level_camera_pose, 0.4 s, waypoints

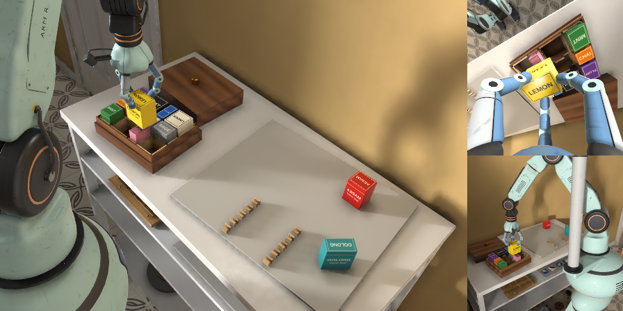R -201 656 850, 1 100 0, 22 -1 98, 46, tips 0 -33 146, 24 14 145, -28 16 146. Base. Camera 824, 4 71 71, 100 -5 0
R450664463501600500522499598046t500500500i500500500m500500500 B500500500

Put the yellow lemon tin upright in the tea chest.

R439667466500600501519499598031t500513496i491494497m513488494
